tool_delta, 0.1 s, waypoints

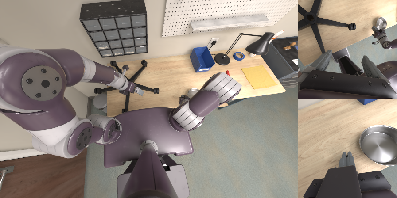R 317 856 358, 12 67 74, 99 0 -16, 4. L -89 557 269, 34 93 14, 88 -26 -40, 94. Camera 909, 0 93 36, 100 0 0

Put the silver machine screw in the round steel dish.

R536556495491503509496 L499500500500500500500
